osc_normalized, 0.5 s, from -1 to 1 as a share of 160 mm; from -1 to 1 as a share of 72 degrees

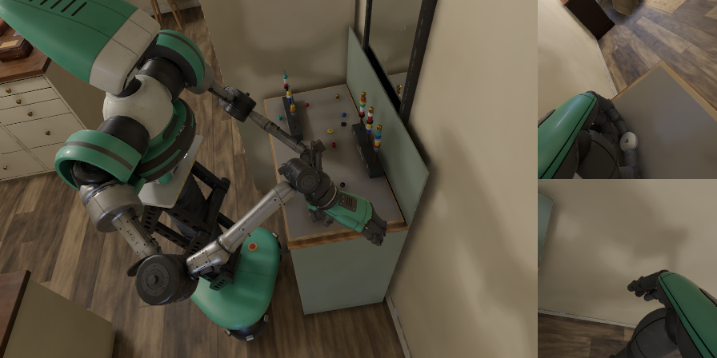R 578 -173 1158, 0 0 -100, 100 0 0, 96, tips 15 -12 123, 21 106 124, 4 106 125, -13 107 122, -28 104 102. L 439 51 808, 0 -4 -100, -31 95 -4, 11, tips 17 -27 107, 18 -61 108, 6 -44 74, -10 -40 66, -21 -39 60. Base. Camera 580 -575 1865, -25 57 -78, 96 23 -14

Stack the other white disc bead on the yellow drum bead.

[0.000, 0.000, 0.000, 0.000, 0.000, 0.000, -1.00, 0.000, 0.000, 0.000, 0.000, 0.000, 0.000, 0.000, 0.000, 0.000, 0.000, 0.000, 0.000, 0.000, 0.000, 0.000, 0.001, 0.000, 0.061, 0.000, 0.000, 0.000, 0.83, 0.001, 0.015, -0.002, -0.001, -0.010, -0.007, 0.000, 0.000, -0.026, 0.000, -0.002, -0.025, 0.001, 0.000, -0.023, 0.000, 0.000, 0.000]
